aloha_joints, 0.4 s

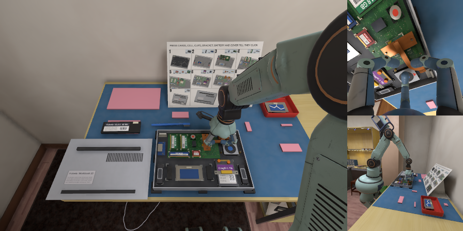R joints -5 19 119 -2 33 64, 394 35 42, 0 0 -100, 53 -85 0, 27, tips 0 -21 132, 18 11 132, -19 11 133. Torso joints 230. Base. Head 0 52. Camera 50 210 648, 62 0 -79, 0 -100 0
[-0.085, 0.323, 2.073, -0.030, 0.576, 1.126, 0.19, 0.000, -0.021, 0.132, 0.018, 0.011, 0.132, -0.019, 0.011, 0.133, 0.230, 0.000, 0.000, 0.000, -0.001, 0.908]

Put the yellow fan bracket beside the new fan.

[-0.084, 0.306, 2.107, -0.032, 0.562, 1.039, 0.20, 0.000, -0.022, 0.133, 0.019, 0.012, 0.132, -0.020, 0.011, 0.133, 0.230, 0.000, 0.000, 0.000, -0.001, 0.908]
